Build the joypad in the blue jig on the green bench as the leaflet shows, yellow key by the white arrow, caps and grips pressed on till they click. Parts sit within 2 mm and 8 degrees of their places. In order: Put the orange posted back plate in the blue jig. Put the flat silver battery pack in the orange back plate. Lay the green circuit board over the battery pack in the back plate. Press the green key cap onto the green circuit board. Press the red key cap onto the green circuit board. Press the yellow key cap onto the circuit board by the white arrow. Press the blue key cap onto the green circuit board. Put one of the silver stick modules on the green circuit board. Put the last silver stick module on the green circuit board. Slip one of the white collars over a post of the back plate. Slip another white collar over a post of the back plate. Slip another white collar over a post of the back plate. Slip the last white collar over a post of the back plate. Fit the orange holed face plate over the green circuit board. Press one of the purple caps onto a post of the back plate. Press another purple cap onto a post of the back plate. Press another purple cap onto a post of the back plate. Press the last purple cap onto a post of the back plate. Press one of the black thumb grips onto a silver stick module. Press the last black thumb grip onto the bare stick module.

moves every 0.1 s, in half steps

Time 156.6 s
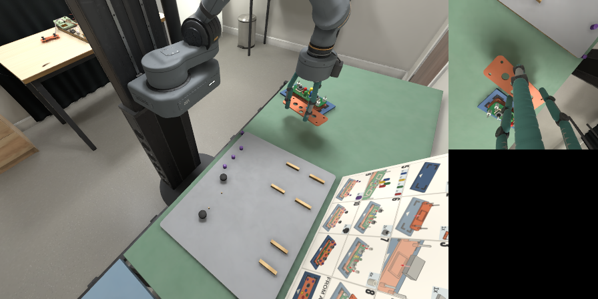C551 R561621393499600499418499443081e518512411

R543494603e510514560
R540494600
R538496595
R536498580
R529502566
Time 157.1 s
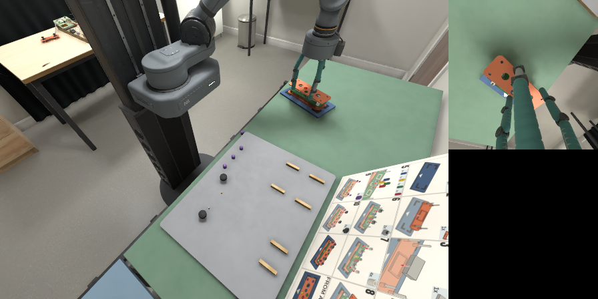C551 R571620418499600499418498443081e522516426

R521506549
R515512535
R509518519
R505520509
R501512503
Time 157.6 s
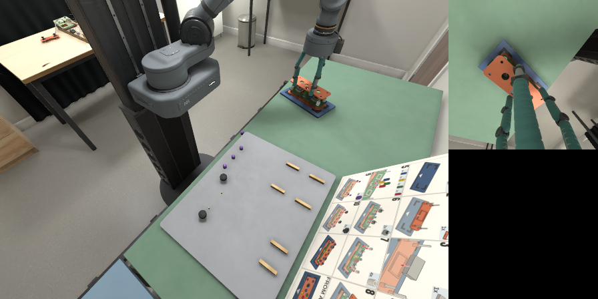C551 R575623427499600499418499443081e525519430

hold
hold
hold
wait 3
R500502500
R500504500
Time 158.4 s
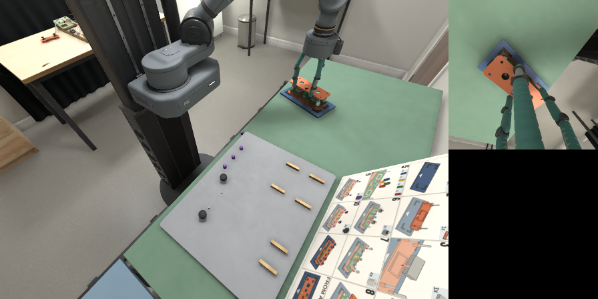C551 R575624427500600499418499443081e525519430

R500506500
R500508500
R500508500
R500510500
R500510500
